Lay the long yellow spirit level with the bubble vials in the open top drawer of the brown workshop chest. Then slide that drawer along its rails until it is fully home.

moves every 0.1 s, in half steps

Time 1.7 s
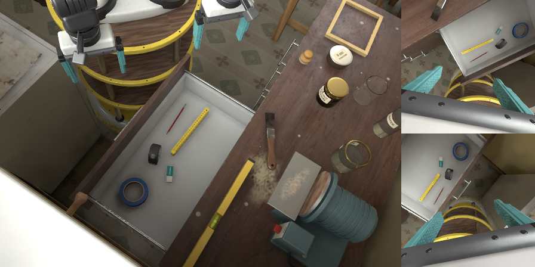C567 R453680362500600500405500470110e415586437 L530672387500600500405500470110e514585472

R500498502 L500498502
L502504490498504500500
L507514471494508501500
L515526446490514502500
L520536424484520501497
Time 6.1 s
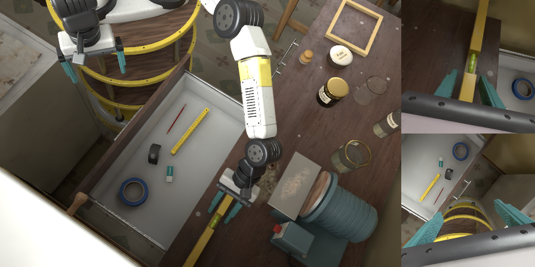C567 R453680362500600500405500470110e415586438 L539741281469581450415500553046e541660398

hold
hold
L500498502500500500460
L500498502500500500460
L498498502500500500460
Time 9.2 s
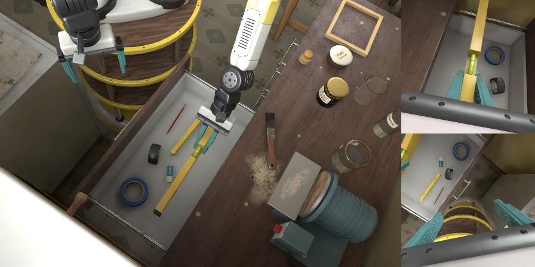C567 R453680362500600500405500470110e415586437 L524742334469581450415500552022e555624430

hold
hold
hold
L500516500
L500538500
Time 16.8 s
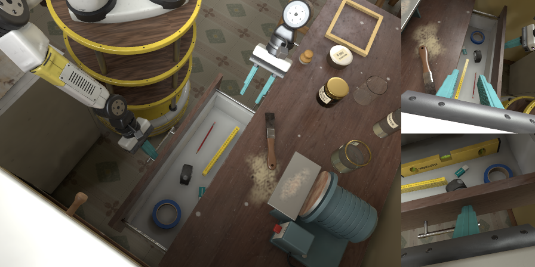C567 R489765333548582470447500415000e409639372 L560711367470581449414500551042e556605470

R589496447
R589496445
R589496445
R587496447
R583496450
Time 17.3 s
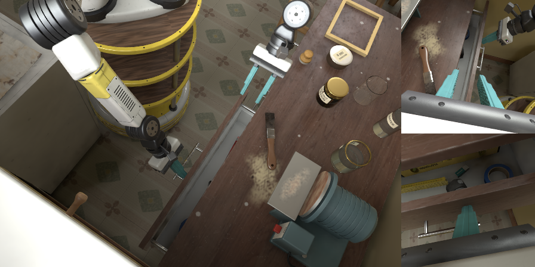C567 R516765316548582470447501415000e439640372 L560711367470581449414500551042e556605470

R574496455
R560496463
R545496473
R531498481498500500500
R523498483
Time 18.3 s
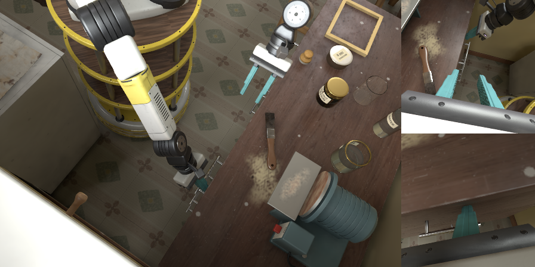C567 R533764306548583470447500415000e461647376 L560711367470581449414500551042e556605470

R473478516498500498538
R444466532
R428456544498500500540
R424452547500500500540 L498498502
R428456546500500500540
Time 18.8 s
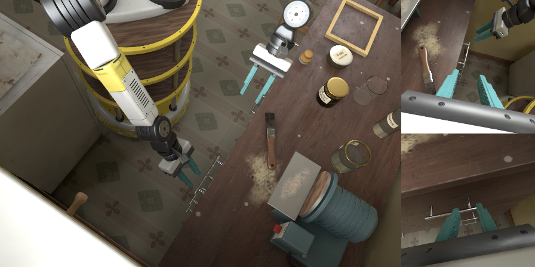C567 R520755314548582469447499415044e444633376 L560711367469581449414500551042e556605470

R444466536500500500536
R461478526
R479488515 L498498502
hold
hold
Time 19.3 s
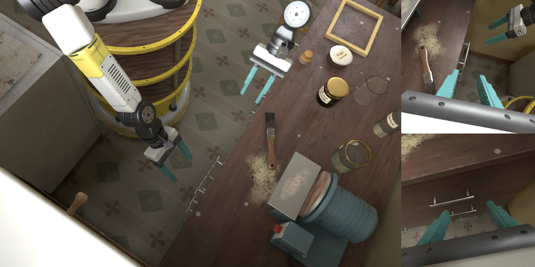C567 R511749320548582469447499415080e434627379 L560711367469581449414500551042e556605470

hold
hold
hold
hold
hold
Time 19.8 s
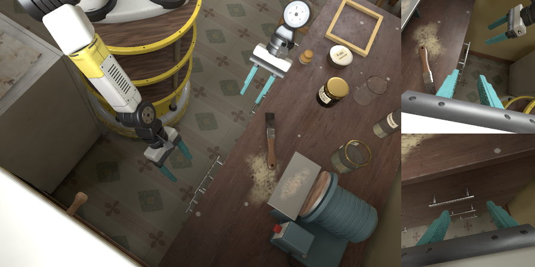C567 R511750319548582469447499415080e434627379 L560711367469581449414500551042e556605470

hold
hold
hold
hold
hold
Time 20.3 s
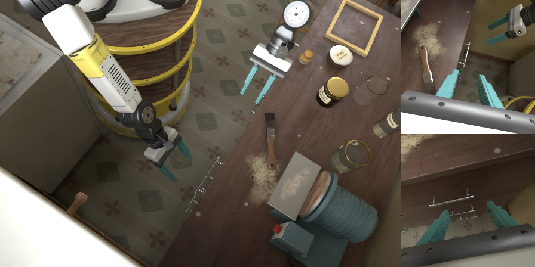C567 R511750319548582469447499415080e434627379 L560711367469581449414500551042e556605470

done
